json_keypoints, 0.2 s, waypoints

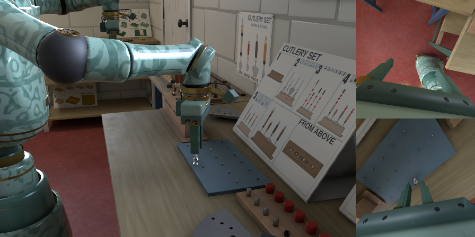R 524 -382 58, 1 -1 -100, -48 -88 0, 23. L 388 318 190, 0 0 -100, 0 -100 0, 110. Base. Camera 295 -1134 402, 22 92 -33, 97 -24 -1
{"right": {"points": [522.2, -380.9, 178.4, 534.2, -362.7, 58.5, 513.6, -400.5, 58.4]}, "left": {"points": [388.0, 317.5, 310.0, 387.7, 252.5, 190.0, 387.4, 382.5, 190.0]}, "base": [0.0, 0.0, 0.000]}

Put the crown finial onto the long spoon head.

{"right": {"points": [522.1, -379.6, 178.8, 535.2, -362.2, 58.9, 512.0, -398.5, 58.8]}, "left": {"points": [387.0, 317.5, 310.1, 387.1, 252.5, 190.1, 386.9, 382.5, 190.1]}, "base": [0.0, 0.1, 0.000]}
